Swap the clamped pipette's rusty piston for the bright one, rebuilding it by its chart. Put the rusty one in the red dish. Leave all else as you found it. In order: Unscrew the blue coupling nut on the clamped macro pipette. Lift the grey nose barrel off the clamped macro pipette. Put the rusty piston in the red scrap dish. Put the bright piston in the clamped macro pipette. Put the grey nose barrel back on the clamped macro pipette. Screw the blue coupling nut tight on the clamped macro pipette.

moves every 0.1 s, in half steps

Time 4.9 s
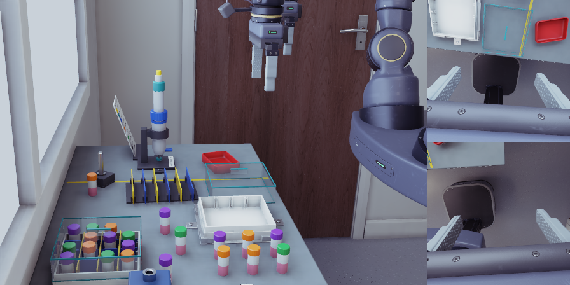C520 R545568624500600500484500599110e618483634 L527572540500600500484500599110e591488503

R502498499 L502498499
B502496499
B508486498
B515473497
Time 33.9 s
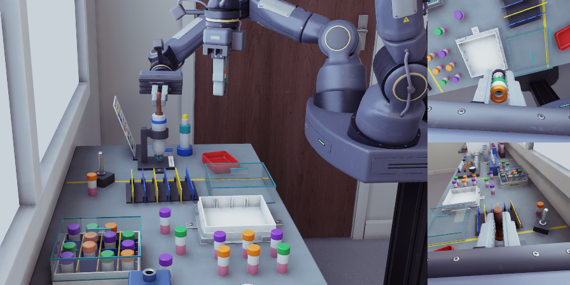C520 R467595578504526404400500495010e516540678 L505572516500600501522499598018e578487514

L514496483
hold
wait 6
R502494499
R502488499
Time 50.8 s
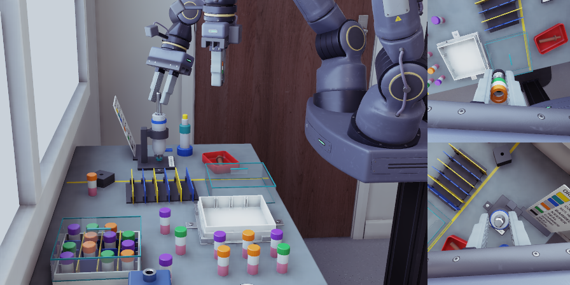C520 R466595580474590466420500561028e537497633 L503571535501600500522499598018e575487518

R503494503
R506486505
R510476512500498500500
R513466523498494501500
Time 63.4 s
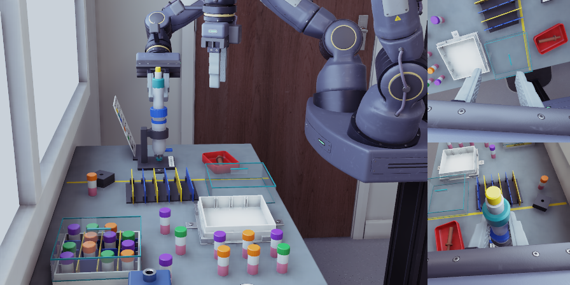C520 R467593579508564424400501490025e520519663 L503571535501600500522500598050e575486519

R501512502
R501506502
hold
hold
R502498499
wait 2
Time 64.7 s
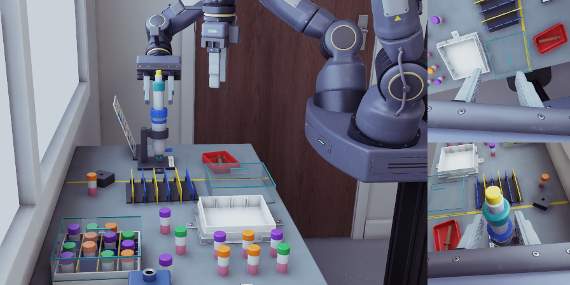C520 R467594579508564424400500490046e520520663 L503571535501600500522500598050e575486519

hold
R502502499496500499500
R501508502489500499500
R499514502481500500500
R501518502470500499500
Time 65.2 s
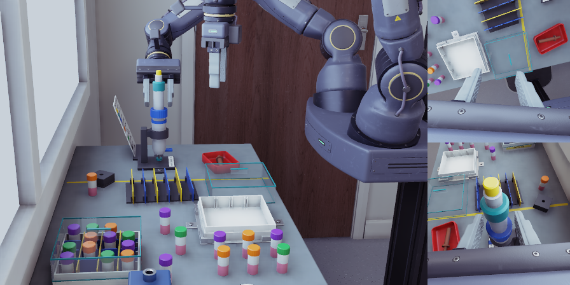C520 R466596579508558419400500490046e518524666 L503571535501600500522500598050e575486519

R503522503463500497500
R504522505461500495500
R502520506463500497500
R501516504470500499500
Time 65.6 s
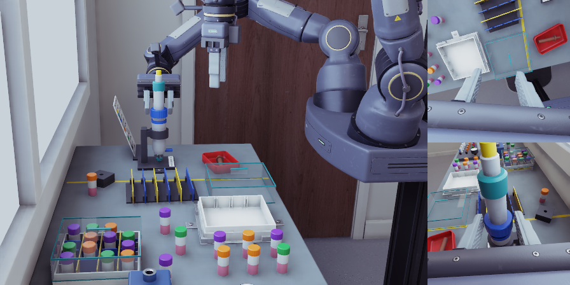C520 R466601580509535407400500490046e515541676 L503571535501600500522500598050e575486519

R499510502479500500500
R494508500489500499500
R493506492
R495504470
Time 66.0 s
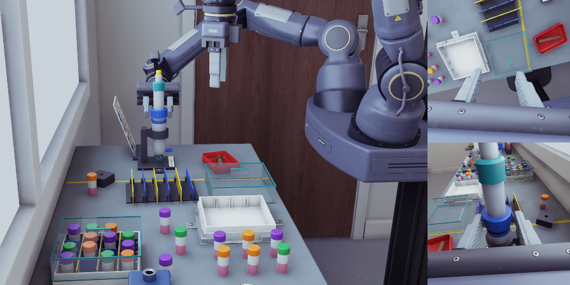C520 R466603580510526404401500489046e514548677 L503571535501600500522500598050e575486519

R497502451
R499502442
R501500449
R513500473
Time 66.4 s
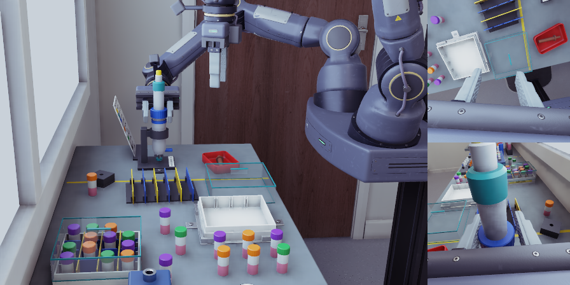C520 R467603570510526404401500489047e511549672 L503571535501600500522500598050e575487519

R518500499
R513498529
R506498548
R505498557
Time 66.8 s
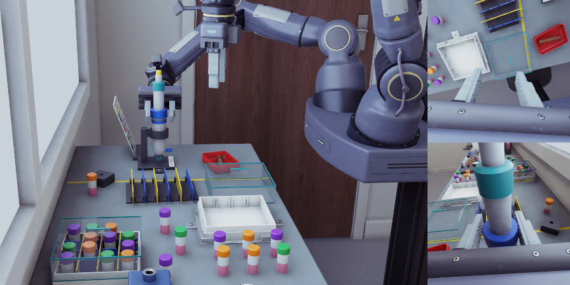C520 R468603574509526404400500491047e513548676 L502571535501600500521500598050e575486519

R500496548
R489496526
R483496499
R489500470
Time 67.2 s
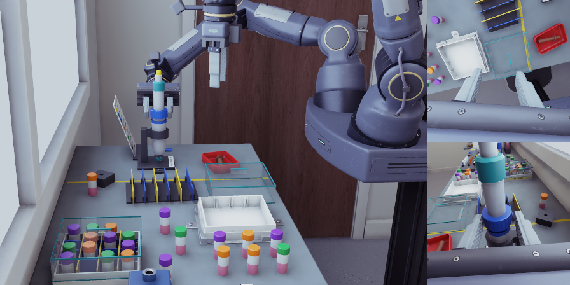C520 R466603580510526404401500490046e514549678 L503571535501600500522500598050e575486519

R497500449
R499500442
R502500451
R513498473
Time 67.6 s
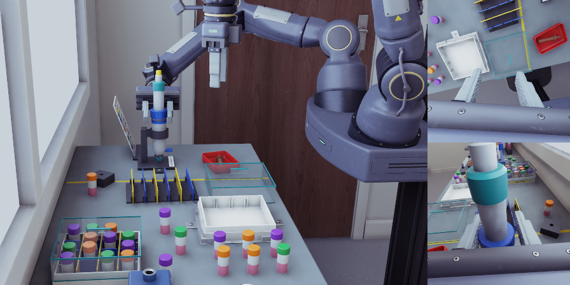C520 R467603570510526404401500489047e511550673 L503571535501600500522500598050e575487519

R519498500
R515498529e510488520
R506498548
R503498558
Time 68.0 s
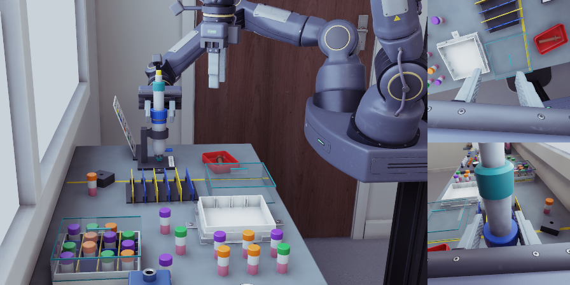C520 R468603574509526404400500491046e513548676 L502571535501600500521500598050e575486519

R501498550
R489498526
R483498499
R489498470
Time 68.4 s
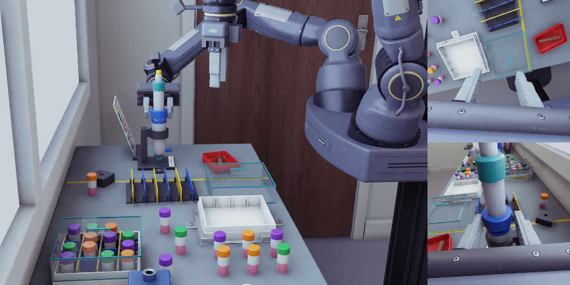C520 R466603580510526404401500490046e514548678 L503571535501600500522500598050e575486519

R497498451
R498498440
R504498451
R513498473
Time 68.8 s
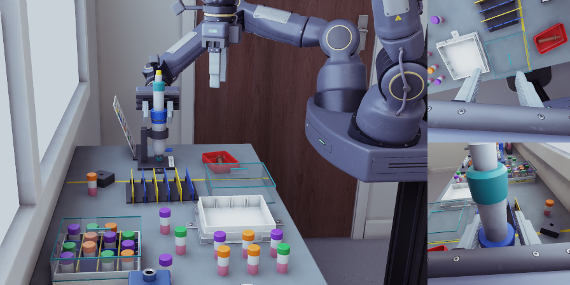C520 R467603570510526404401500489046e511549672 L503571535501600500522500598050e575486519

R517498501
R513498529
R506498548
R503498558
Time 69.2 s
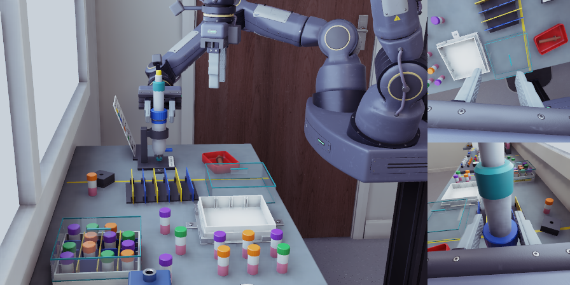C520 R468603574509526404400500491046e513548676 L502571535501600500521500598050e575486519

R504496549
R507496529
hold
hold
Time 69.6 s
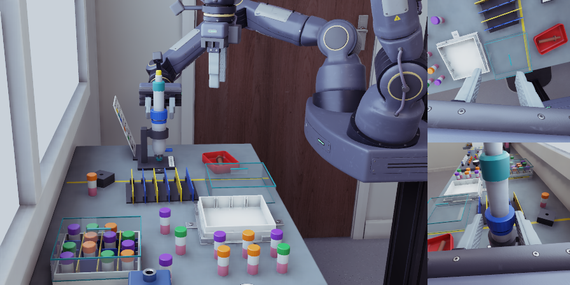C520 R467603581508526404400500491047e515548680 L503571535501600500522500598050e575486519

hold
R496498499
R486498494
R488498474
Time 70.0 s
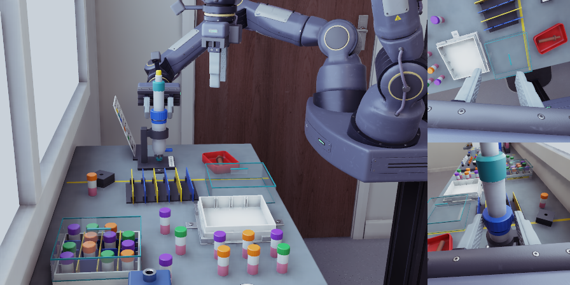C520 R466603580509526404400500490046e514548678 L503571535501600500522500598050e575486519

R496498453
R499498444
R499498444
R510498465
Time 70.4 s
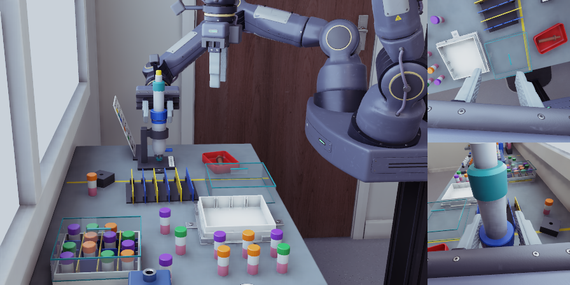C520 R467603571510526404401500489047e512550673 L503571535501600500522500598050e575486519

R518498490
R515498523
R507496544e513486523
R504496555
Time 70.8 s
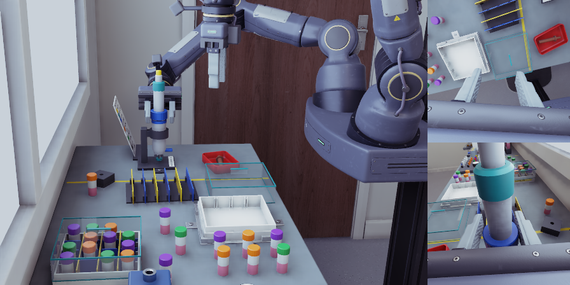C520 R468603573509526404400500491046e513548676 L502571535501600500521500598050e575486519

R502496554
R492496534
R484498509
R487498477
